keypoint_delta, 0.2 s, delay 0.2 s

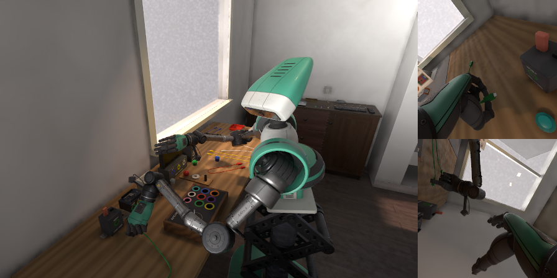R -225 468 917, -97 13 -18, 12 -35 -93, 96, tips 15 -12 123, 21 106 124, 4 106 125, -13 107 122, -28 104 102. L -275 697 658, -2 100 2, 43 -1 90, 2, tips 18 -34 106, 19 -58 108, 6 -45 63, -10 -43 56, -22 -42 51. Base. Camera 746, 0 41 91, 100 0 0

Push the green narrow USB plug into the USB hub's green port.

R500500500t500500500i500500500m500500500r500500500l500500500 L464507518491499499496499507t500493496i500507496m500500500r500500500l501500500 B500500500
